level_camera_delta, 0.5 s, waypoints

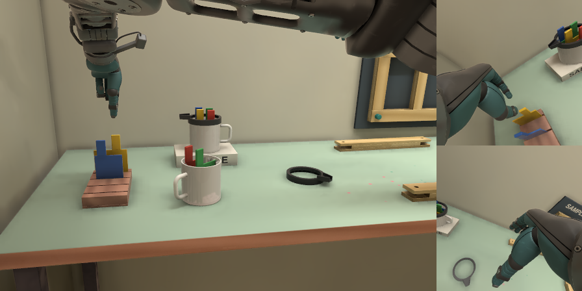R 300 -17 862, -11 99 1, -1 -2 100, 96, tips 15 -12 123, 21 106 124, 4 106 125, -13 107 122. L -241 159 826, -1 100 3, 22 3 -97, 10, tips 15 -29 125, 16 -64 125, 7 -43 74, -10 -40 66. Base. Camera 338, 0 28 96, 100 -1 0

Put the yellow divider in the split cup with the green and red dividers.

R500500500 L499540501500500500501t500500500i500500500m500500500r500500500
